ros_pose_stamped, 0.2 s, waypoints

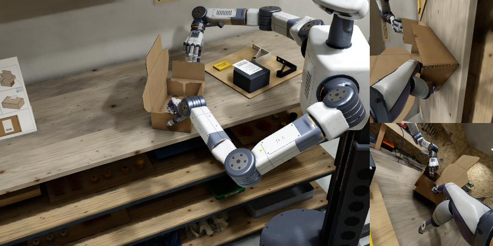R 518 -470 89, 8 35 -93, 20 91 36, 96, tips 15 -12 123, 24 106 124, 7 106 125, -10 40 66, -22 39 60. L 612 -91 43, 65 -9 -76, 14 99 0, 10, tips 14 -33 124, 23 -58 124, 6 -58 123, -10 -44 55, -22 -42 51. Base. Camera 462 1325 1121, 5 -79 -61, -100 -4 -3
right_pose: {position: {x: 0.5180, y: -0.4705, z: 0.0888}, orientation: {x: 0.108, y: 0.977, z: 0.183, w: 0.021}}
right_gripper: {position: 0.0960}
right_thumb: {thumb_x: 0.0148, thumb_y: -0.0121, thumb_z: 0.1230}
right_index: {index_x: 0.0237, index_y: 0.1059, index_z: 0.1242}
right_middle: {middle_x: 0.0067, middle_y: 0.1058, middle_z: 0.1253}
right_ring: {ring_x: -0.0100, ring_y: 0.0403, ring_z: 0.0663}
right_little: {little_x: -0.0215, little_y: 0.0388, little_z: 0.0602}
left_pose: {position: {x: 0.6123, y: -0.0911, z: 0.0433}, orientation: {x: 0.065, y: 0.935, z: -0.024, w: 0.348}}
left_gripper: {position: 0.0098}
left_thumb: {thumb_x: 0.0140, thumb_y: -0.0331, thumb_z: 0.1240}
left_index: {index_x: 0.0230, index_y: -0.0575, index_z: 0.1238}
left_middle: {middle_x: 0.0058, middle_y: -0.0582, middle_z: 0.1235}
left_ring: {ring_x: -0.0104, ring_y: -0.0435, ring_z: 0.0548}
left_little: {little_x: -0.0221, little_y: -0.0419, little_z: 0.0508}
base: {forward: 0.0000, left: 0.0000, turn_left: 0.000}

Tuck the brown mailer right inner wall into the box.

right_pose: {position: {x: 0.5240, y: -0.4433, z: 0.0956}, orientation: {x: 0.107, y: 0.969, z: 0.223, w: 0.026}}
right_thumb: {thumb_x: 0.0148, thumb_y: -0.0120, thumb_z: 0.1234}
right_index: {index_x: 0.0238, index_y: 0.1062, index_z: 0.1242}
right_middle: {middle_x: 0.0070, middle_y: 0.1075, middle_z: 0.1248}
right_ring: {ring_x: -0.0101, ring_y: 0.0404, ring_z: 0.0663}
right_little: {little_x: -0.0213, little_y: 0.0388, little_z: 0.0601}
left_pose: {position: {x: 0.6130, y: -0.0910, z: 0.0356}, orientation: {x: 0.066, y: 0.936, z: -0.022, w: 0.345}}
left_gripper: {position: 0.0079}
left_thumb: {thumb_x: 0.0146, thumb_y: -0.0349, thumb_z: 0.1238}
left_middle: {middle_x: 0.0058, middle_y: -0.0581, middle_z: 0.1235}
left_ring: {ring_x: -0.0103, ring_y: -0.0434, ring_z: 0.0568}
left_little: {little_x: -0.0214, little_y: -0.0419, little_z: 0.0510}
